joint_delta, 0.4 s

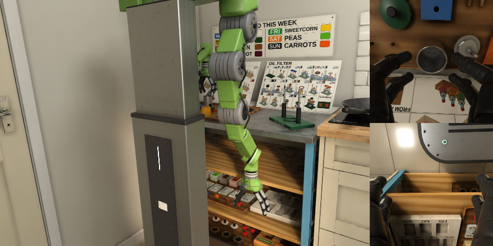R joints -8 -39 43 42 14 -53 -68, 211 -180 514, 0 0 -100, 0 100 0, 126, tips 18 -74 147, 18 74 147, -18 74 147, -18 -74 147. L joints 14 33 43 32 53 -138 -52, 630 336 960, 0 0 -100, 1 100 0, 57, tips 19 37 146, 18 -37 147, -18 -37 147, -18 37 146. Torso joints 714. Base. Camera -904 -747 1247, 74 62 -25, 63 -77 -6

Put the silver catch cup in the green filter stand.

Ri500500500 L500502454516465550465501t500499500i500500500m500499500r500501500 B500500500
